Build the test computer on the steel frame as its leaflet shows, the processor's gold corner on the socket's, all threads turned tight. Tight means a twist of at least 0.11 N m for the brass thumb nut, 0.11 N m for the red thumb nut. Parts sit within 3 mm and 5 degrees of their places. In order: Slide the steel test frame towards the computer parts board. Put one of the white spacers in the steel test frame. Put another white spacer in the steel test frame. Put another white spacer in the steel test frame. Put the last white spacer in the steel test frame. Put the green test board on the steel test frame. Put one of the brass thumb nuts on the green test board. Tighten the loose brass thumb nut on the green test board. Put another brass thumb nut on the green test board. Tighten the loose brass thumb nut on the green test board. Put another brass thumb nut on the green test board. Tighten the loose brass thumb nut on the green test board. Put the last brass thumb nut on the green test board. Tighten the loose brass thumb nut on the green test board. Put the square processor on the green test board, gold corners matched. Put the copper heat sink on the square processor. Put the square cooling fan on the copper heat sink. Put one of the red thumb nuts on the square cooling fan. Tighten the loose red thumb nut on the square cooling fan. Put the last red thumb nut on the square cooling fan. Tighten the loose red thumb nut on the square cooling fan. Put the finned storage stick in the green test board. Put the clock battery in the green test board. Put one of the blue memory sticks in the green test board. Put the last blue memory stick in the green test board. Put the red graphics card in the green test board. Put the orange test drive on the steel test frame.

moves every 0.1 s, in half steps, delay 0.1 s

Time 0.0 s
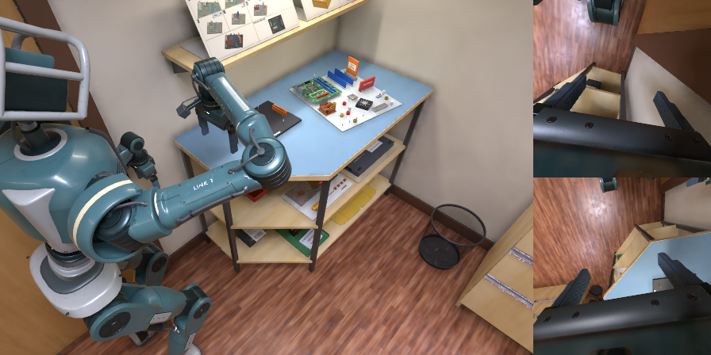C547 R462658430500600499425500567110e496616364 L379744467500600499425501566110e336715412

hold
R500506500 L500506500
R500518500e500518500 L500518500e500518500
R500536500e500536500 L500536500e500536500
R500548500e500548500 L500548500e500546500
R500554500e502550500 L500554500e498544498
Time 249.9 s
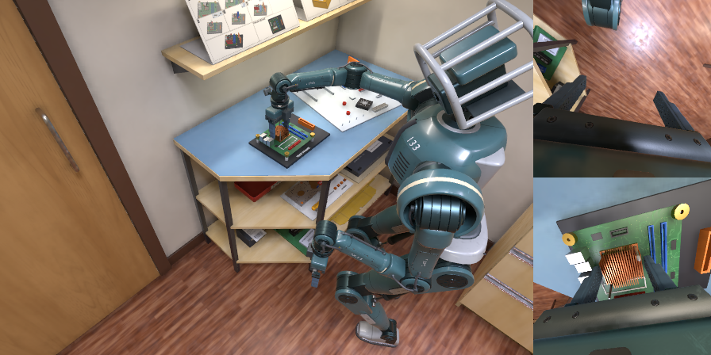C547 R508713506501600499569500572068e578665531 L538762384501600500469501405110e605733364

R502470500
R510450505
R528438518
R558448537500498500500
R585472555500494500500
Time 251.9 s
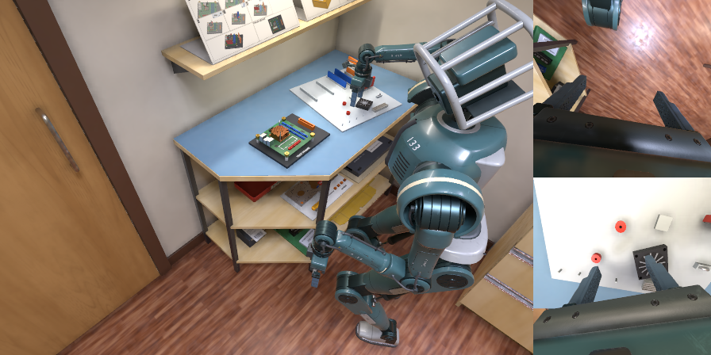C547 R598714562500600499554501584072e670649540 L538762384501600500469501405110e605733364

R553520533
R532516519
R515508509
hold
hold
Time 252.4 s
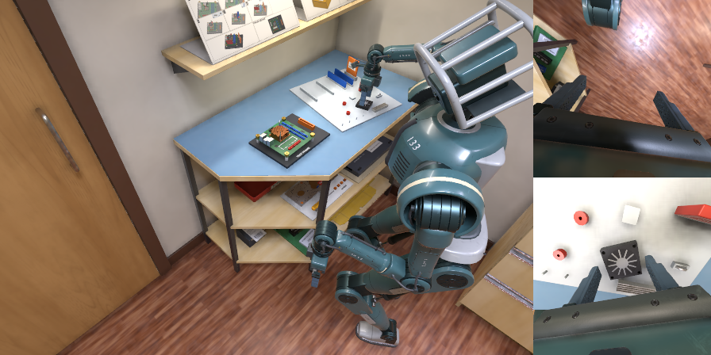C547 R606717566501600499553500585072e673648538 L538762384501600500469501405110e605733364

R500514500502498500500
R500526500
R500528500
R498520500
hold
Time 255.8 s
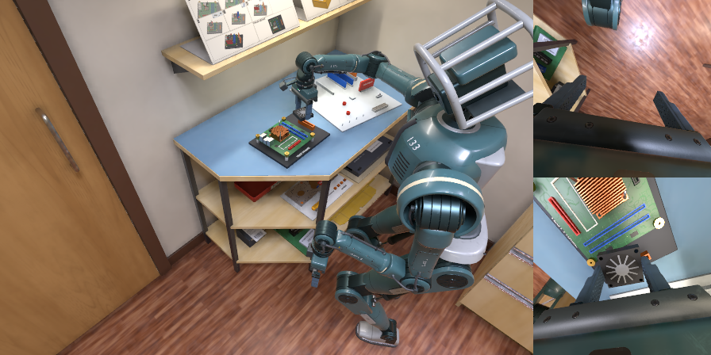C547 R526700516501600500445500583058e591662541 L538762384501600500469500405110e605733364

R419494447500466502500
R438500461500478502500
R455506474500488500500
R477508486500494500500
R491502495
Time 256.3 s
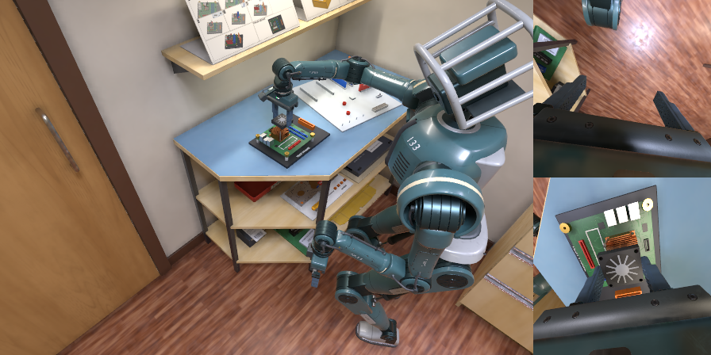C547 R509700505501600500428501569058e577661531 L538762384501600500469500405110e605733364

hold
hold
hold
R500504500
R500508502
R500512502
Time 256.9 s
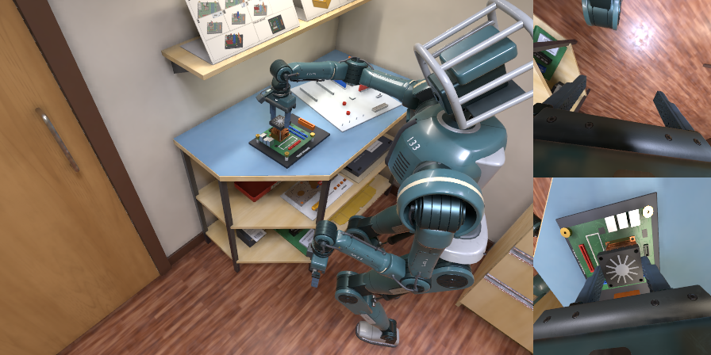C547 R508701505500600500428500569058e577661531 L538762384501600500469501405110e605733364

R500510500
R500510500
R500510500
R500510500
R500510500
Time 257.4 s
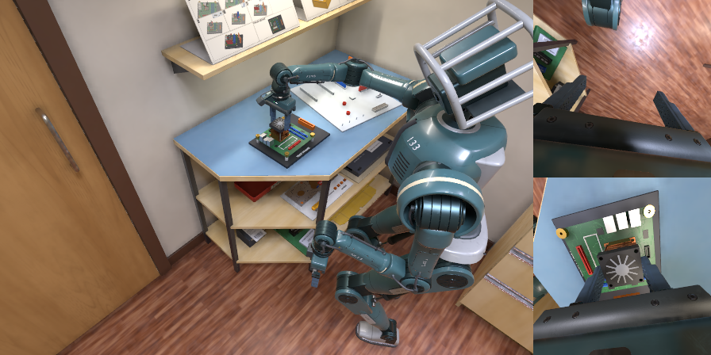C547 R508704505501600500428500569058e578662531 L538762384501600500469501405110e605733364

R500510500
R500510500
R500510500
R500510500
R500510500
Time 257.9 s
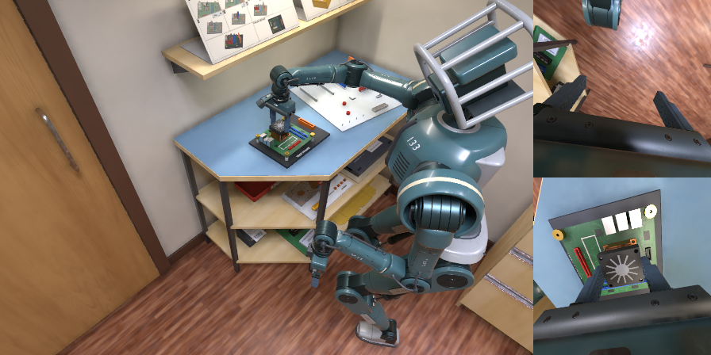C547 R508706505500600500428500569058e578663531 L538762384501600500469501405110e605733364

R500510500
R500510500
R500510500
hold
hold
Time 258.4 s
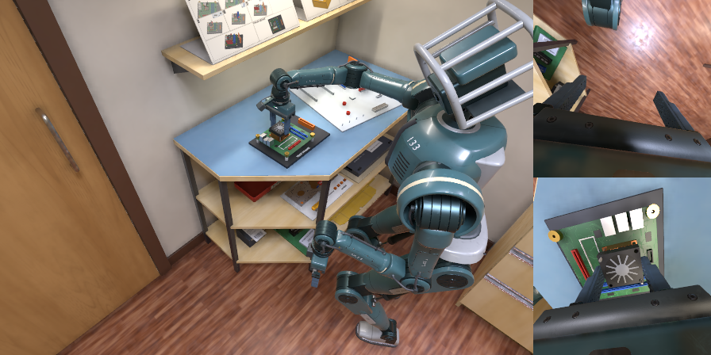C547 R508709505500600500428500569058e578664531 L538762384501600500469501405110e605733364

R500502500500500500510
R500502500500500500509
hold
hold
R500496500
R500480500
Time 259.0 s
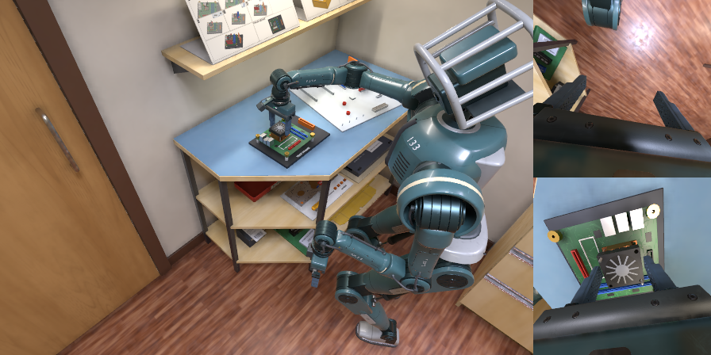C547 R508709505500600500428500569067e578665531 L538762384501600500469501405110e605733364

R502460502
R517446514500502500500
R539444533498506500500
R565464556498512500500
R587490572500516500460
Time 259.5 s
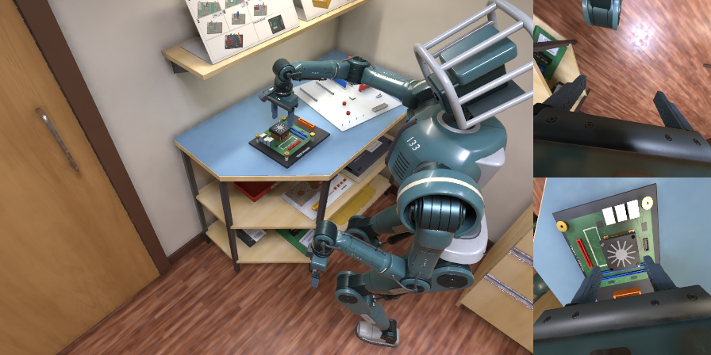C547 R513698510500600500430500571067e585660537 L538762384501600500469501405110e605733364

R598514582500518498500
R600522581500518498500
R600526581500518498500
R600526583500520500500
R598526584500520500500
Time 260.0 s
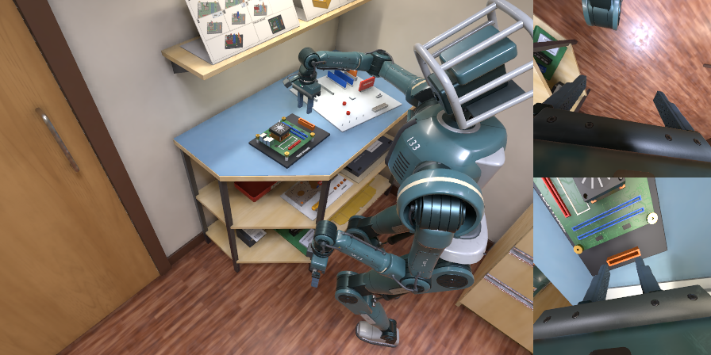C547 R539702531500600500442500581033e613662550 L538762384501600500469501405110e605733364

R598526582500518498500
R598526582500518498500
R598526584500520500500
R598526582500520500500
R593526578500518500500
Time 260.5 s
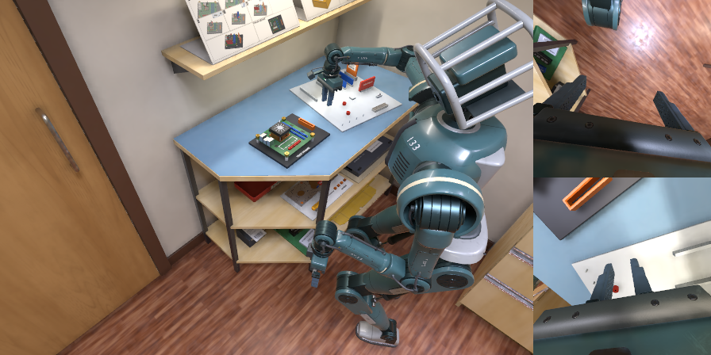C547 R564709552500600500457500590027e642659551 L538762384501600500469501405110e605733364

R585528571500516500500
R569530558500514500500
R550532542
R533530527502504498500
R515520513
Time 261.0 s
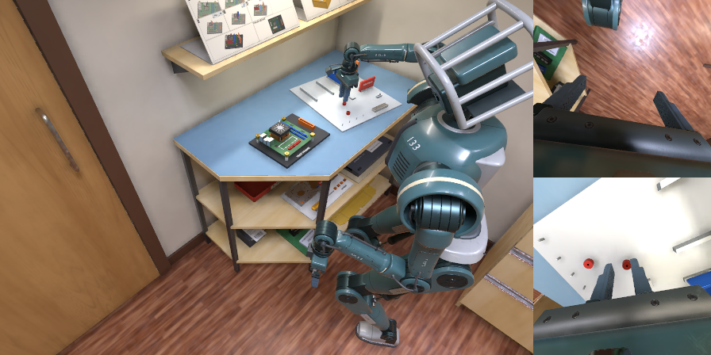C547 R582716567500600499468501595027e655654548 L538762384501600500469501405110e605733364

hold
hold
hold
hold
R500512500
R500522500498500502500
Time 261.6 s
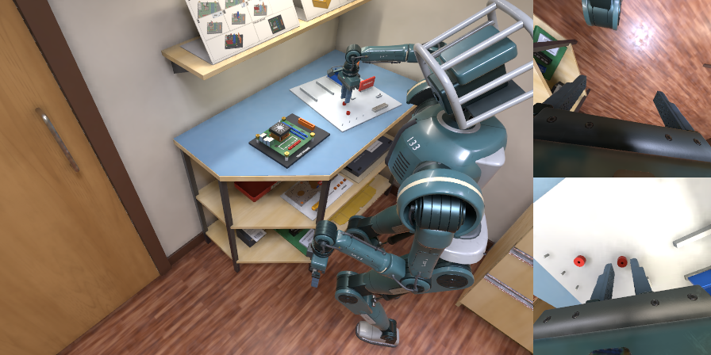C547 R583718568501600500468500595027e655654547 L538762384501600500469501405110e605733364

R500524500
R500516500
R500510500
R500504500
hold
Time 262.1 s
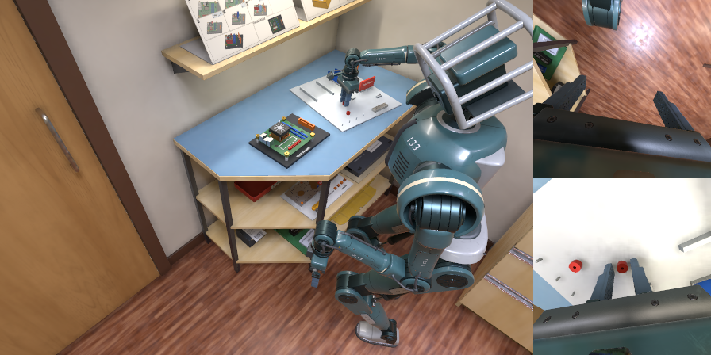C547 R584723568500600499468501595027e655654548 L538762384501600500469501405110e605733364

R500500500500500500481
hold
R500500500
hold
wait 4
R498480498
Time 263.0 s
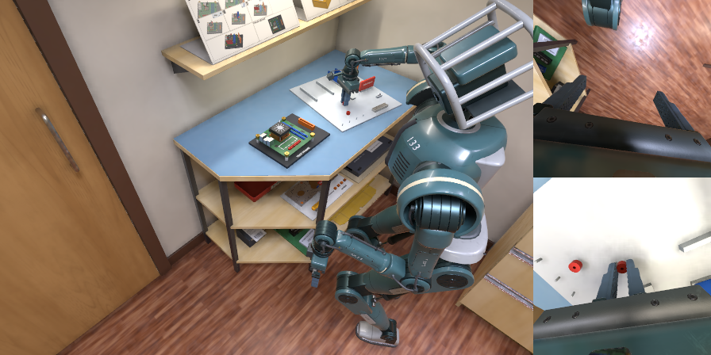C547 R584723568500600499468501595016e655654548 L538762384501600500469501405110e605733364

R493458495500498500500
R481444486500486500500
R463442473500468500500
R442452459500444498500
R427462448500424500500
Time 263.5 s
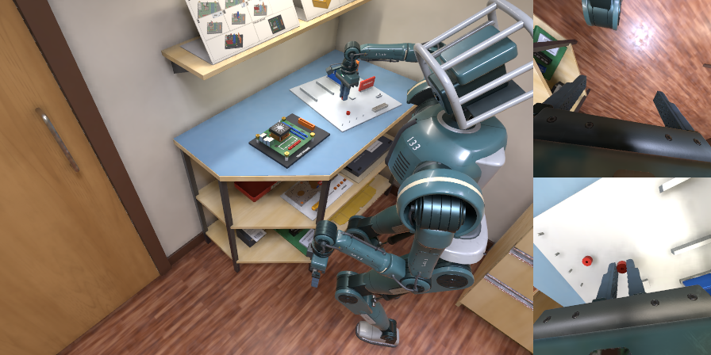C547 R578711564500600499454501589016e650656549 L538762384501600500469500405110e605733364

R418474441500412500500e425520517
R416482439500410500500e421514513
R416486441500410500500
R414486441500410500500
R416486439500412500500
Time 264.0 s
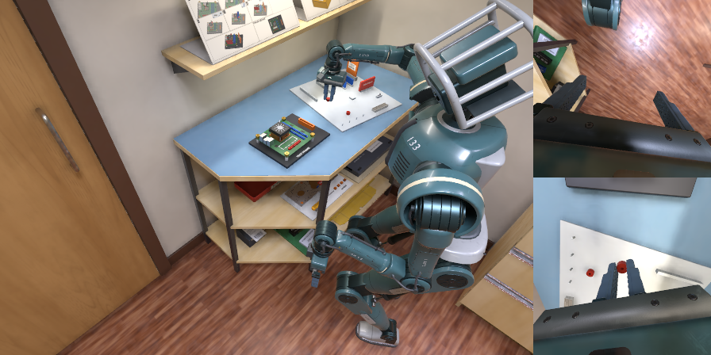C547 R557705549501600499405501530016e629660552 L538762384501600500469500405110e605733364

R416486439500410502500
R416486439500410502500
R416486441500410500500
R414486439500410500500
R416486439500410500500
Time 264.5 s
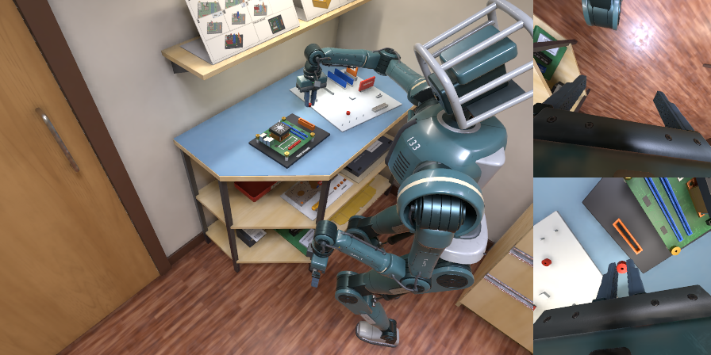C547 R535701533501600500413501452016e604662547 L538762384501600500469500405110e605733364

R416486441500410502500
R420488441500412502500
R427490448500422502500
R436492454500434500500
R451500464500454500500
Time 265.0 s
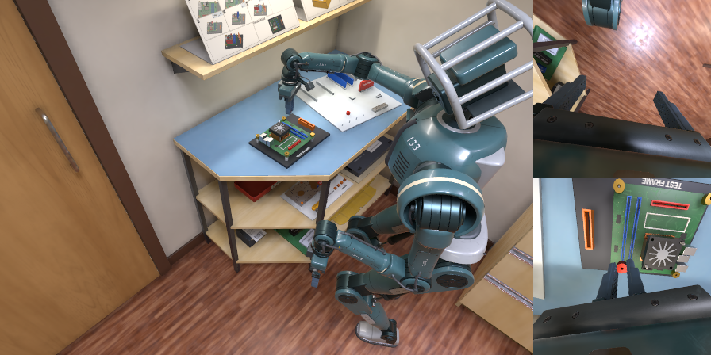C547 R516699520501600500464500407016e587660538 L538762384501600500469500405110e605733364

R463506473500472500500
R481504488500486502500
hold
R500500500
hold
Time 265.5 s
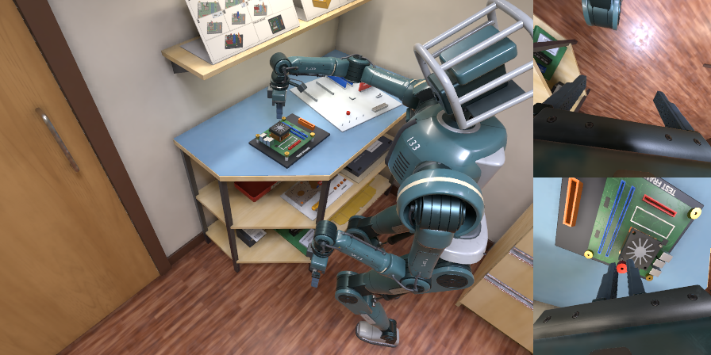C547 R508699514500600500488500401016e579659533 L538762384501600500469500405110e605733364

hold
R500504500500500498500
R500508500
R500514500
R500518500
R500520502
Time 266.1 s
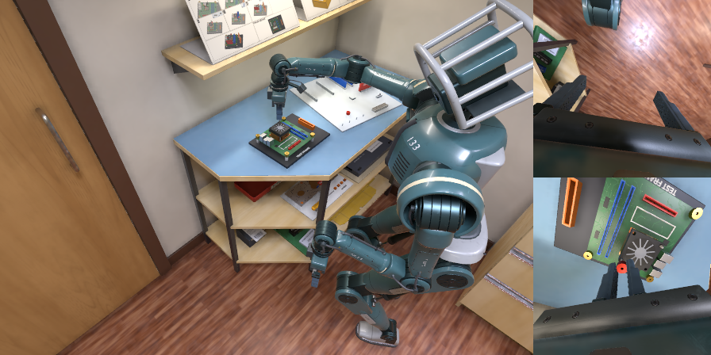C547 R508701514501600500488500401016e579660532 L538762384501600500469501405110e605733364

R500518502500504500500
R500510500500524500500
R500502500500548502500
R500498500500582502500
R500498500500608500500
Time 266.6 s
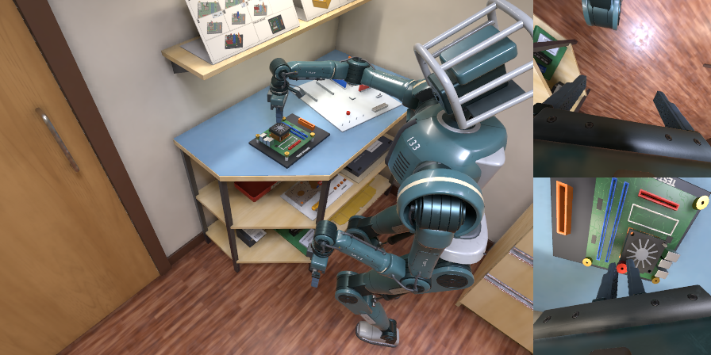C547 R508704514501600500465500406015e580662533 L538762384501600500469501405110e605733364

R500498500500620500500
R500498500500624500500
R500498500500626500500
R500498500500626500500
R500498500500624500500
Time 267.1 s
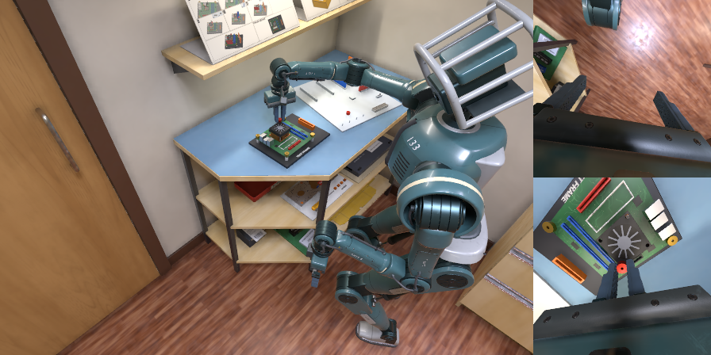C547 R508704514501600500403501476015e580663532 L538762384501600500469501405110e605733364

R500498500500624498500
R500498500500624498500
R500498500500624500500
R500498500502626500500
R500498500502620498500
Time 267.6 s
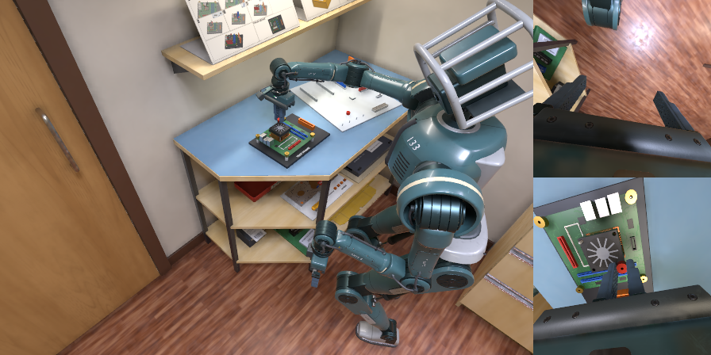C547 R508704514500600499445501583015e579665532 L538762384501600500469501405110e605733364

R500498500500592500500
R500498500500560500500
R500498500500544500500
R500498500500542500500
R500498500500542500500
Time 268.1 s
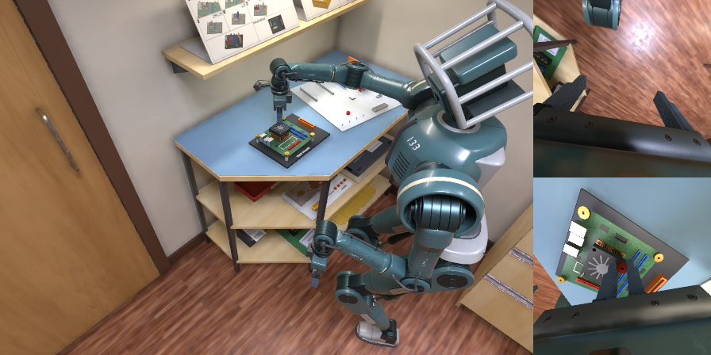C547 R508704514501600500504500600015e579666532 L538762384501600500469501405110e605733364

R500498500500546500500
R500498500500574500500e502488504
R500498500500604500500
R500498500500620500500
R500498500500622500500
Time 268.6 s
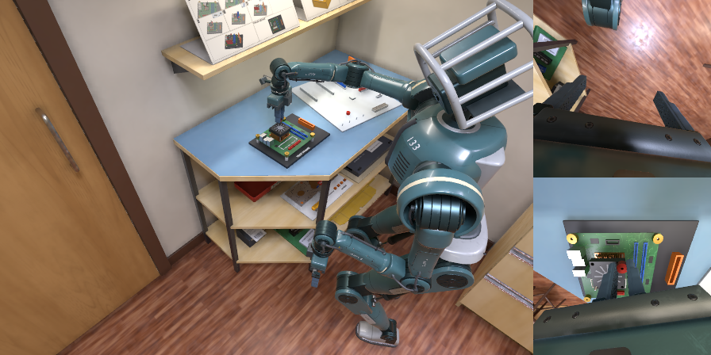C547 R508704514501600500560500580015e579665532 L538762384501600500469501405110e605733364

R500498500500624500500
R500498500500624498500
R500498500500626498500e500486502
R500498500500622500500
R500498500502614500500
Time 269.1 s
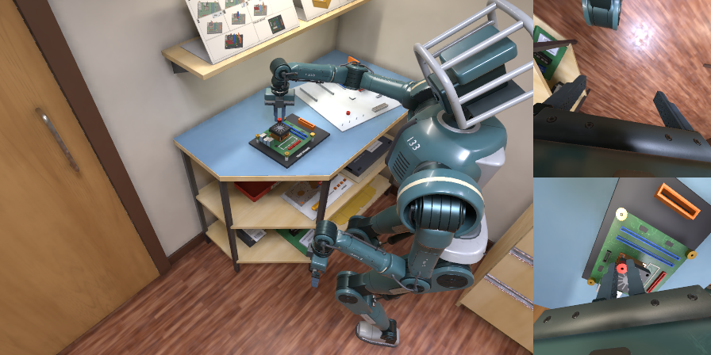C547 R508704514501600499596499472015e579665532 L538762384501600500469501405110e605733364

R500498500500596500500
R500498500500560500500
hold
hold
hold
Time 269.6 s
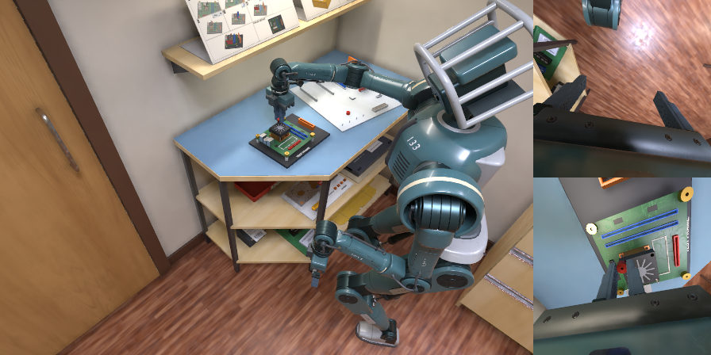C547 R508704514501600500566499425015e579665532 L538762384501600500469501405110e605733364

R500498500500476500510
R500498500500448500508
R500500500500416500500
R500502500500392500500
R500502500500380500500
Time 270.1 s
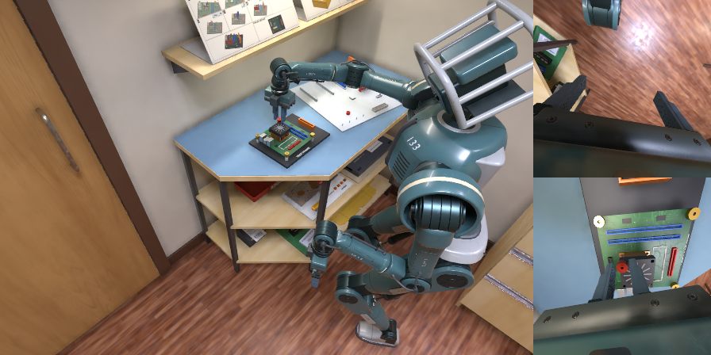C547 R508704514501600500591499459023e579664532 L538762384501600500469501405110e605733364

R500500500500376500500
R500500500500376500500
R500500500500376500500
R500500500500378500500
R500500500500378500500
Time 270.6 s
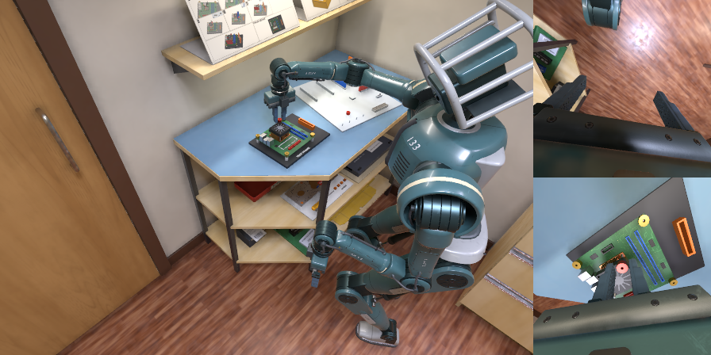C547 R508704514501600500578499563023e579662532 L538762384501600500469501405110e605733364

R500500500500378500500
R500500500500378500500
R500500500498378500500
R500500500498376500500
R500500500500376500500
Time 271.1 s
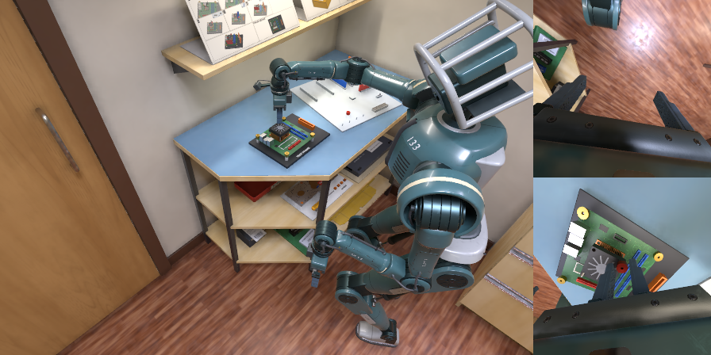C547 R508704514501600500480501598023e580661533 L538762384501600500469501405110e605733364

R500500500500378502500
R500500500498378500500
R500500500498376500500
R500500498500376500500
R500500500500378500500
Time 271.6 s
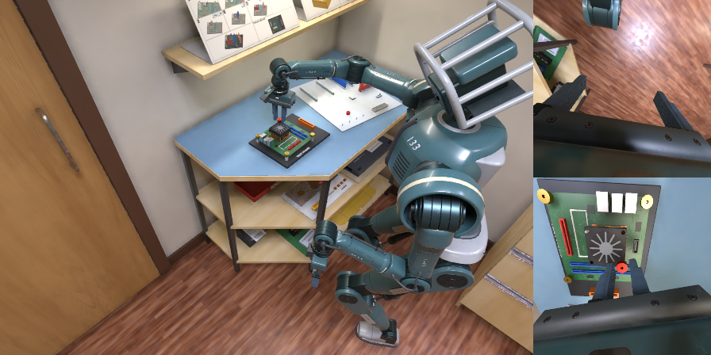C547 R508704514501600499404501527023e580660533 L538762384501600500469501405110e605733364

R500498500500378500500
R500498500500376500500
R500500500500378502500
R500502500498378500500
R500500500500376500500
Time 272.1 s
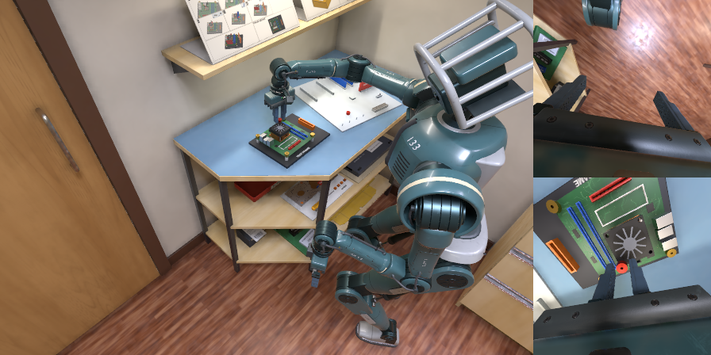C547 R508704514500600500432500427023e580659533 L538762384501600500469501405110e605733364

R500500500500384500500
R500500500500426500500
hold
R500500500
R500500500500500500500
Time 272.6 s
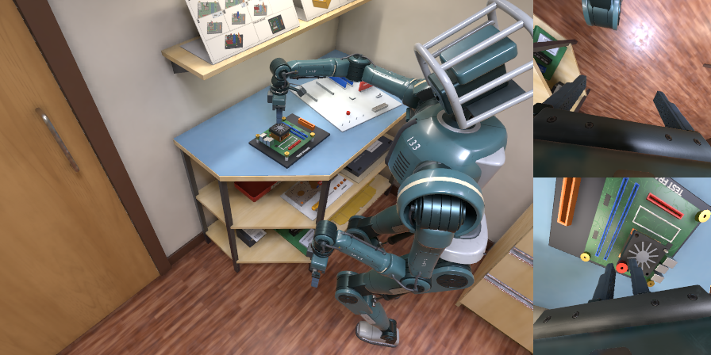C547 R508704514501600500492500400023e580659533 L538762384501600500469501405110e605733364

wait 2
R500500500500524500485
R500500500500552500500
R500500500500584500500
R500500500500608500500
R500500500500622500500
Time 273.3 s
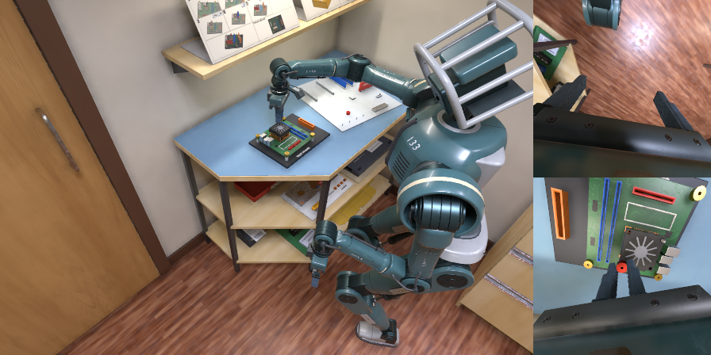C547 R508704514501600500450500413016e580659533 L538762384501600500469501405110e605733364

R500500500500624500500
R500500500500624500500
R500500498500626498500
R500500498500624498500
R500500498500626500500
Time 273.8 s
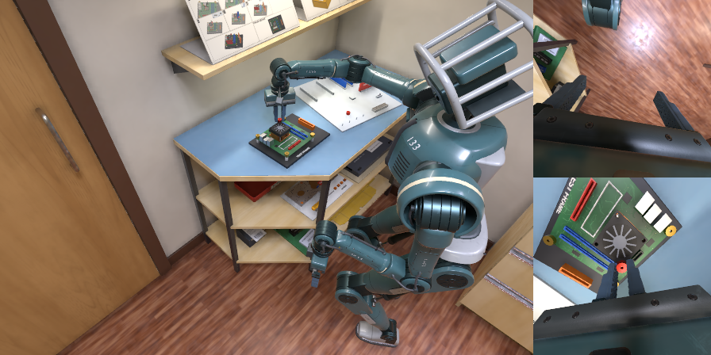C547 R508704514501600500400501506016e580660533 L538762384501600500469500405110e605733364

R500500500500626500500
R500500500500624500500
R500500500500624500500
R500500500500624500500
R500500500500624500500
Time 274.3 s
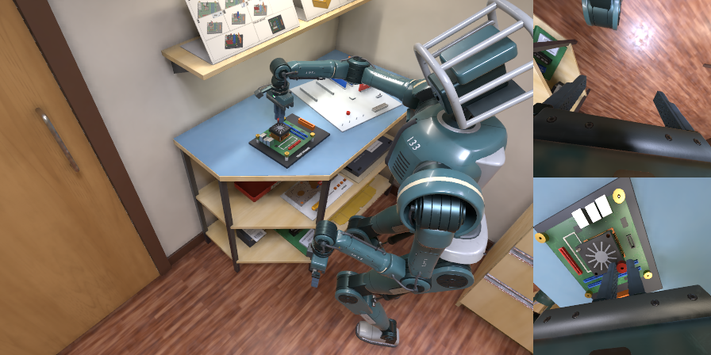C547 R508704514501600500461501592016e580661533 L538762384501600500469501405110e605733364

R500500500500624500500
R500500500500626498500
R500500500500624498500
R500500500502624500500
R500500500502626500500
